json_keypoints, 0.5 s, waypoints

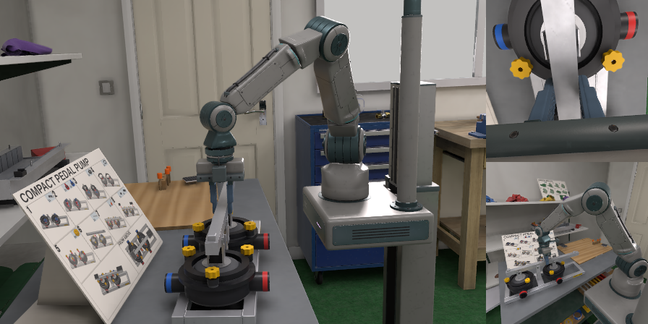R 447 314 1018, 0 -1 -100, -99 12 0, 25. Base. Camera 465 1494 1399, -6 -97 -22, -100 7 -4
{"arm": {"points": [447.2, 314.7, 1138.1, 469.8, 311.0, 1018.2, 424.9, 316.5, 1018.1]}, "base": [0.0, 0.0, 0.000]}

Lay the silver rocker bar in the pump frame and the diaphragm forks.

{"arm": {"points": [447.3, 315.2, 1122.8, 457.4, 313.1, 1002.8, 437.5, 315.6, 1002.8]}}
